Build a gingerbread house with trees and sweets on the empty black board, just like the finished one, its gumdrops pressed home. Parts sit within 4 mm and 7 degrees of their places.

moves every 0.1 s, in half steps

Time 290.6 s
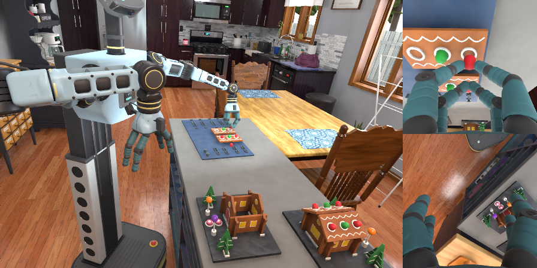C526 R472587397500600500561500579112t519434631i519566631m481566631r481434631e404537362 L562643590508594467596501526012t518513630i519485631m481493630r481504630e485567598

L496504498
L497504497501502503500
L496506498
L496508498
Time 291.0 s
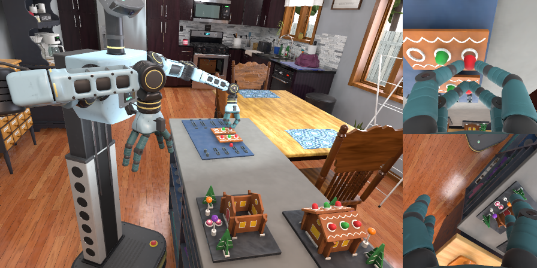C526 R472587397500600500561500579112t519434631i519566631m481566631r481434631e404537362 L562644590507594467597502525012t518513630i519485631m481493630r481504630e486568597

L496510498
L498510499
L498510499
L498508499
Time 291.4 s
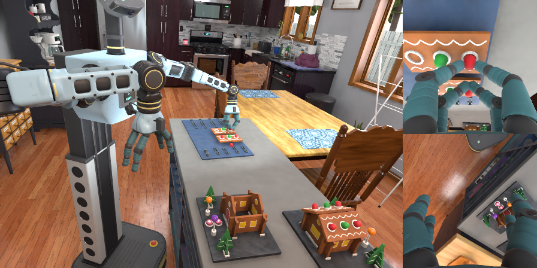C526 R472587397500600500561500579112t519434631i519566631m481566631r481434631e404537362 L561646589507594467597502525012t518513630i519485631m481493630r481504630e486568596

hold
L498498499
hold
hold
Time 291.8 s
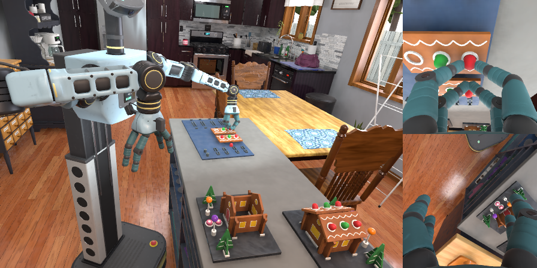C526 R472587397500600500561500579112t519434631i519566631m481566631r481434631e404537362 L561646589507594467597502525012t518513630i519485631m481493630r481504630e486569596

hold
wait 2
Lt500493498i500513495m500511495r500489494
L498496499t500498499i500504498m500504498r500496498
Lt500501500i500499500m500499500r500501500
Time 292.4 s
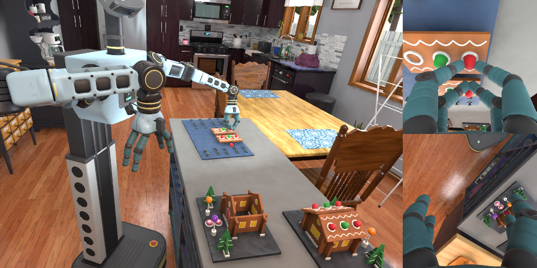C526 R472587397500600500561500579112t519434631i519566631m481566631r481434631e404537362 L562646589507594467597502525012t518514630i519485631m481493630r481505631e486569596

L498494499t500503500i500497500m500497500r500503500
L496478500t500505500i500495500m500495500r500505500
L492462499t500508500i500493500m500489500r500513500
L476464494498498499500t500504500i500497500r500513500
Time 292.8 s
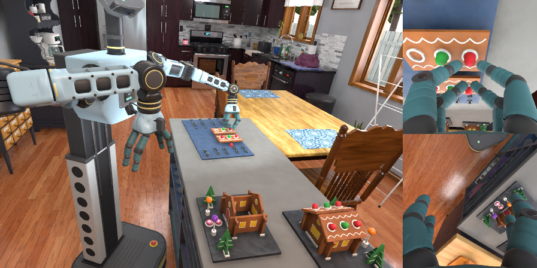C526 R472587397500600500561500579112t519434631i519566631m481566631r481434631e404537362 L561643590507594467597502525023t518519630i519480631m481488631r481511631e485567597

L461480490m500492500
L463500490t500499501r500505500
L475512493
L488518497
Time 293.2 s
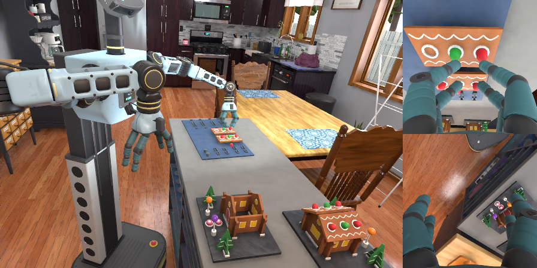C526 R472587397500600500561500579112t519434631i519566631m481566631r481434631e404537362 L556642588507594467597501526025t518521631i519479631m481480631r481520631e481563601

L496520498
L496524498
L496528498
Lt501502501
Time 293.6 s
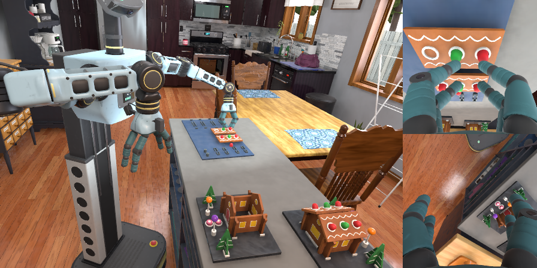C526 R471587396500600500561500579112t519434631i519566631m481566631r481434631e404537362 L556642588508594467596500526025t518520631i519479631m481480631r481520631e481564601

hold
hold
L498508499i500500501
L499486497
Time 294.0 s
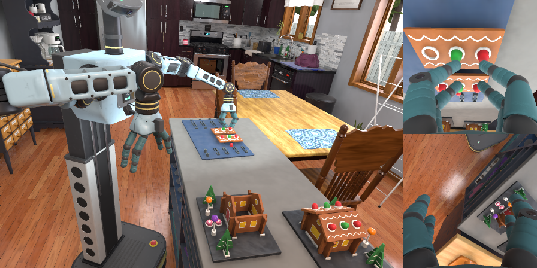C526 R471587396500600500561500579112t519434631i519566631m481566631r481434631e404537362 L556642588508594468596500526025t518521631i519480630m481480631r481520631e481564601

L500462489
L500444476t500503500i500497500m500497500r500503500
L498454440498504499500t500502500
L497482407i500498500
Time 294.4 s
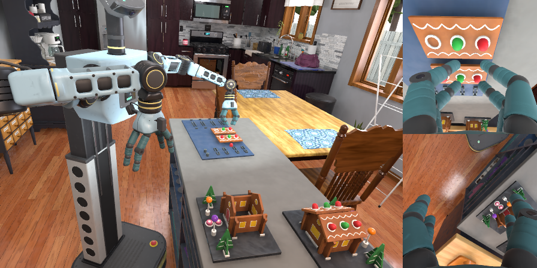C526 R472587397500600500561500579112t519434631i519566631m481566631r481434631e404537362 L557636585507594467597501526029t519523631i519478631m481478631r481522631e479561602

L501510383500506500500
L505524373500506500500
L505526373499508497500
L503524377499508497500
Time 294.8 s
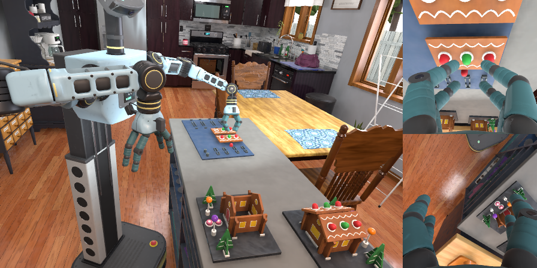C526 R472587397500600500561500579112t519434631i519566631m481566631r481434631e404537362 L557639565506594467597501522030t519523631i519477631m481477631r481523631e482564600

L501520392499506497500
L500516409
L500512435499504497500
L500508454
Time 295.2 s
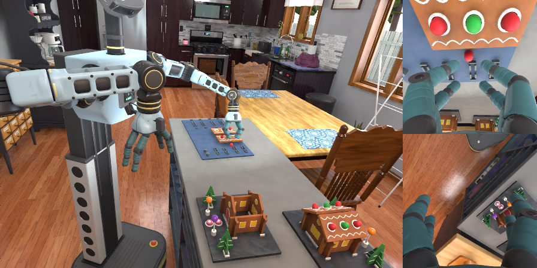C526 R472587397500600500561500579112t519434631i519566631m481566631r481434631e404537362 L558642549506594467598500519030t519523631i519477631m481477631r481523631e486569596

L500504476
L498502488
L497500497500500500500
hold
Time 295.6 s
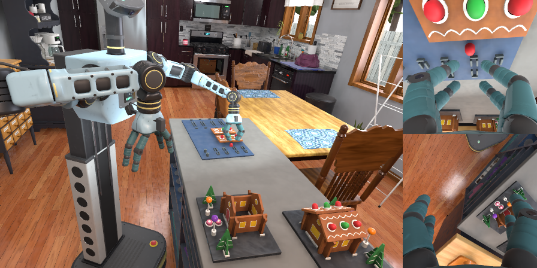C526 R472587397500600500561500579112t519434631i519566631m481566631r481434631e404537362 L558643546506594467598500519030t519523631i519477631m481477631r481523631e487570595

hold
hold
L499518502
L499536502
L497546501
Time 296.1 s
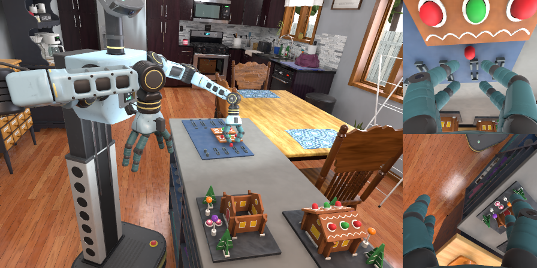C526 R472587397500600500561500579112t519434631i519566631m481566631r481434631e404537362 L558646546506594466598500519030t519523631i519477631m481477631r481523631e488571595

L497542501
L497528503
hold
hold
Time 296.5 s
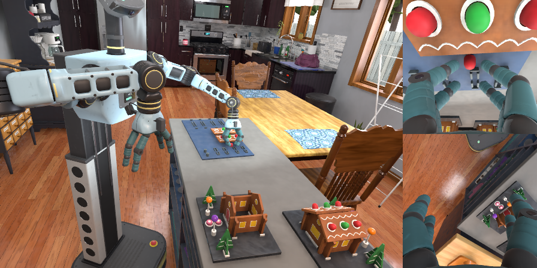C526 R472587397500600500561500579112t519434631i519566631m481566631r481434631e404537362 L558651546506594466598500519030t519523631i519477631m481477631r481523631e488573593

Lt500494500i500505500m500504500r500495500
hold
Lt500494500i500505500m500504500
Lt500494500i500505500m500504500r500495500
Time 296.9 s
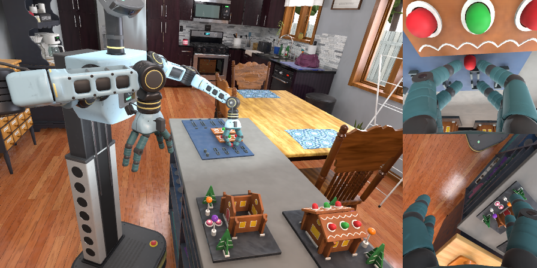C526 R472587397500600500561500579112t519434631i519566631m481566631r481434631e404537362 L558651546506594467598500519019t519517631i519482631m481481631r481519631e488573593

Lt500494500i500505500m500504500r500495500
Lt500494500i500505500m500504500r500495500
Lt500500499i500500499m500504500r500495500
Li500500499m500504500r500495500
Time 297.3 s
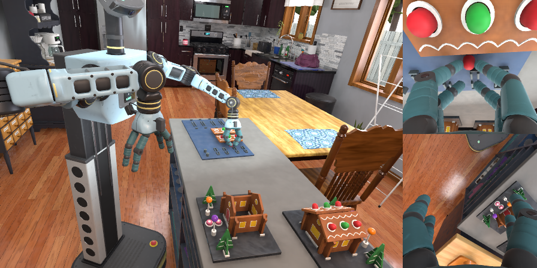C526 R472587397500600500561500579112t519434631i519566631m481566631r481434631e404537362 L558651546506594467598500519015t519514631i519483632m481485631r481513631e488573593

Lm500504500r500495500
Lm500504500r500495500
Lm500504500r500495500
L498498499t500501500m500504500r500495500
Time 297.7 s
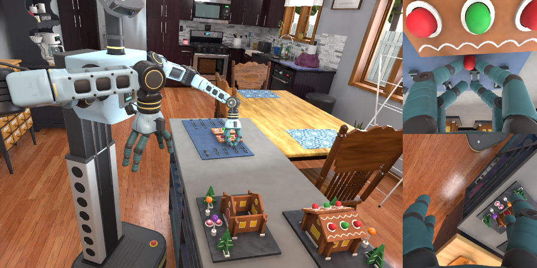C526 R472587397500600500561500579112t519434631i519566631m481566631r481434631e404537362 L558651546506594467598500519016t519515631i519483631m481490631r481507631e488573593

Lm500501500r500499500
Lt500495499i500508498m500505498r500494497
Lt500491497i500514495m500511495r500489494
Lt500489496i500516493m500514493r500486492
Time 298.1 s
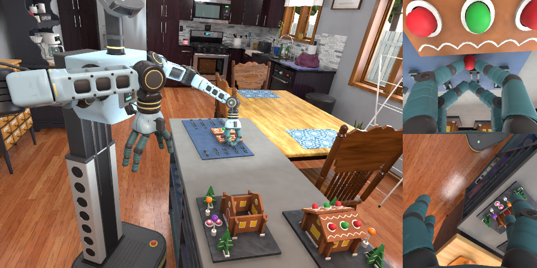C526 R472587397500600500561500579112t519434631i519566631m481566631r481434631e404537362 L558651546506594467598500519012t519513630i519485630m481492630r481504630e488573593

Li500515494
Li500515494
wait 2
L497484501
L497464501
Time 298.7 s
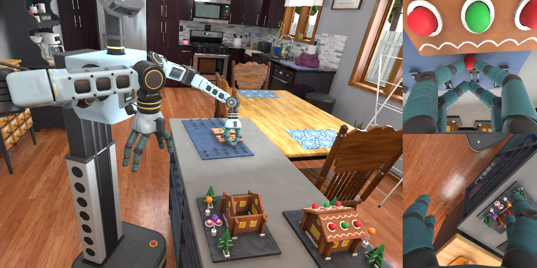C526 R472587397500600500561500579112t519434631i519566631m481566631r481434631e404537362 L558650546506594467598500519011t519513630i519486630m481493630r481504629e488573593

L497434503
L494414508
L481424540500498500500
L464452574500496500500
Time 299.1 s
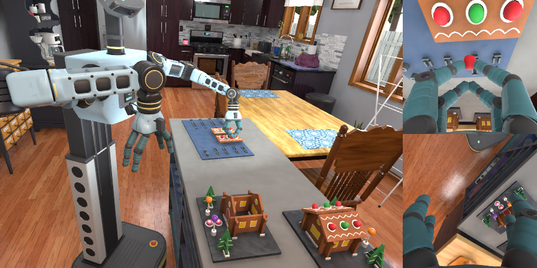C526 R472587397500600500561500579112t519434631i519566631m481566631r481434631e404537362 L556638549507594467598499519011t519513630i519486630m481493630r481504629e486568597

L451484603500494500500
L443506615499494502500
L444518619499494502500
L444524618500494500500
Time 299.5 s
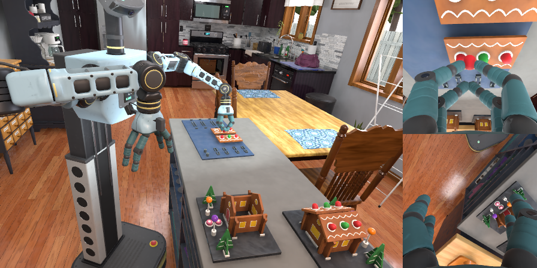C526 R472587397500600500561500579112t519434631i519566631m481566631r481434631e404537362 L548639568508594467597500523011t519513630i519486630m481493630r481504629e476558604

L450522605500494500500
L458516586500494500500
L468512564
L478508545502498501500
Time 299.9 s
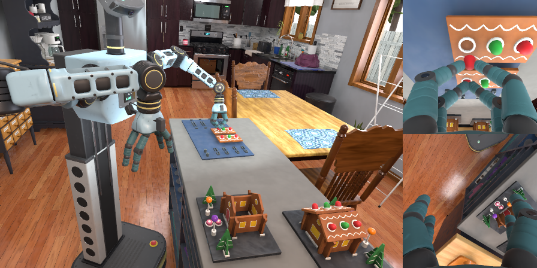C526 R472587397500600500561500579112t519434631i519566631m481566631r481434631e404537362 L542642582509594467597500526011t519513630i519486630m481493630r481504629e471551606

L486504527
hold
hold
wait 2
L496500498
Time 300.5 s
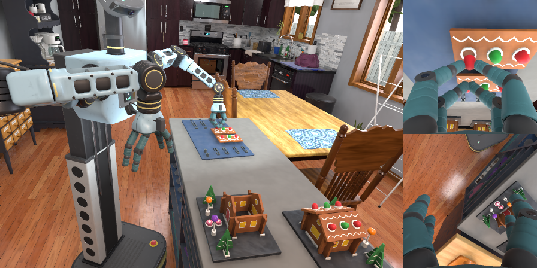C526 R472587397500600500561500579112t519434631i519566631m481566631r481434631e404537362 L541642584509594467597500526011t519513630i519486630m481493630r481504629e470551607

L494502498501498498500
L494506498
L494508498
L496510498
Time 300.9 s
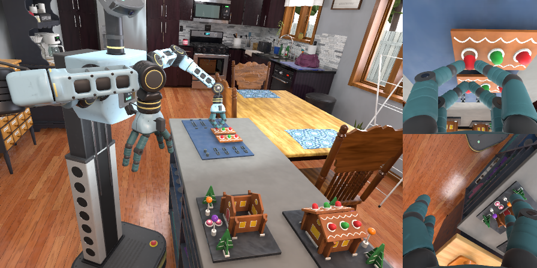C526 R472587397500600500561500579112t519434631i519566631m481566631r481434631e404537362 L540643584510594468596499527011t519513630i519486630m481493630r481504629e470550607

L496512498501500498500
L498512499
L498510499
L498508499
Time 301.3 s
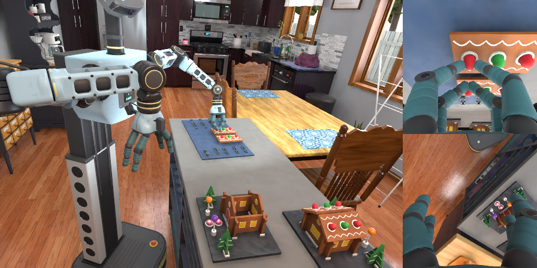C526 R472587397500600500561500579112t519434631i519566631m481566631r481434631e404537362 L540645584510594468596499527011t519513630i519486630m481493630r481504629e471551606

hold
L498498499
hold
hold
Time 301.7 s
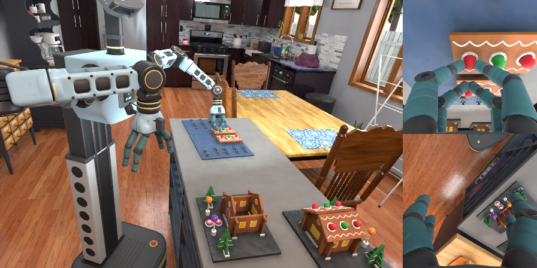C526 R472587397500600500561500579112t519434631i519566631m481566631r481434631e404537362 L540645584510594468596499527011t519513630i519486630m481493630r481504629e471551606

hold
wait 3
L497498501
L497498501499500502500
L497496501497500503500
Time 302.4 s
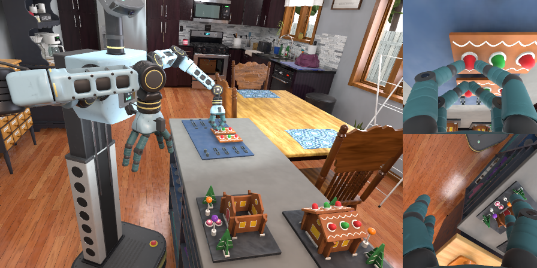C526 R472587397500600500561500579112t519434631i519566631m481566631r481434631e404537362 L540645584510594468596499527011t519513630i519486630m481493630r481504629e471551606

L498494499497502503500
L498494499497502503500
L499494497498502504500
L498498499
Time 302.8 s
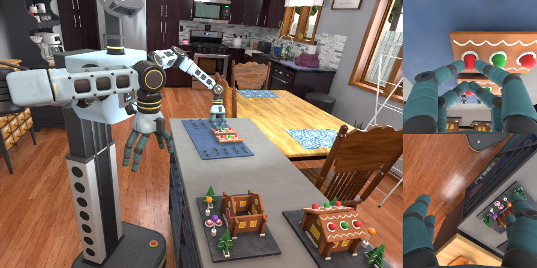C526 R472587397500600500561500579112t519434631i519566631m481566631r481434631e404537362 L540645584508594466597501526011t519513630i519486630m481493630r481504629e471552606

L500502500499500502500
L498504499
L498506499
hold
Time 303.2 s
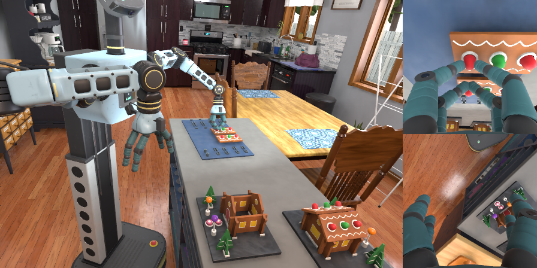C526 R472587397500600500561500579112t519434631i519566631m481566631r481434631e404537362 L540645584507594466597502526011t519513630i519486630m481493630r481504629e472553606

hold
Li500514495r500488494
Lt500496499i500507498m500506498r500494498
L498500499t500501500i500499500m500499500r500501500
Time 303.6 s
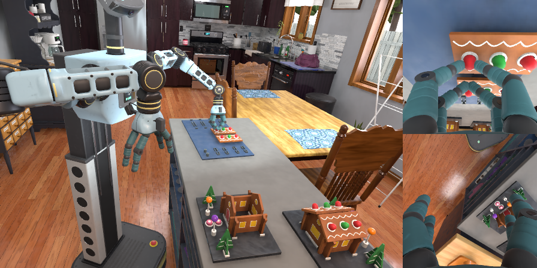C526 R472587397500600500561500579112t519434631i519566631m481566631r481434631e404537362 L540645584507594466597502526012t519513630i519485631m481492630r481504630e472553606

Lt500503500i500498500m500497500r500502500
L498496499t500504500i500496500m500496500r500504500
L498478499t500507500i500493500m500491500r500512500
L502462501t500507501i500493500m500491501r500513501
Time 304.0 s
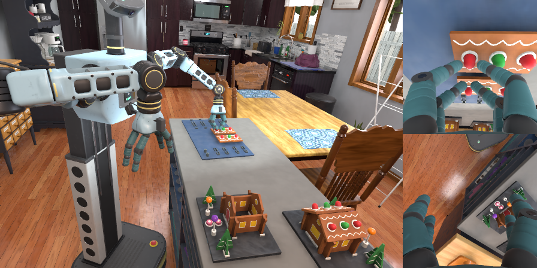C526 R472587397500600500561500579112t519434631i519566631m481566631r481434631e404537362 L540644584507594466597502526023t519519630i519480631m481486630r481512630e471552606

L518464504502498494500t500503501i500498500m500492501r500511501
L534482508503496493500
L532502507503498493500
L520514504502498496500r500502500
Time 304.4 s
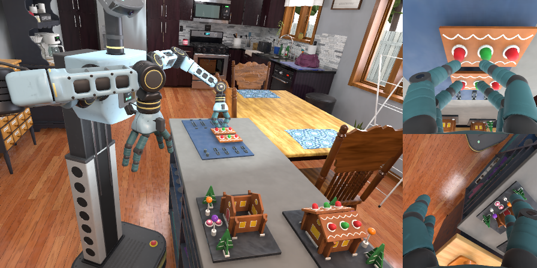C526 R472587397500600500561500579112t519434631i519566631m481566631r481434631e404537362 L545641585510594467596499527026t519521631i519479631m481480631r481519631e472552606

L506518501m500499500
L500520500
L498526499
L500530500i500500502
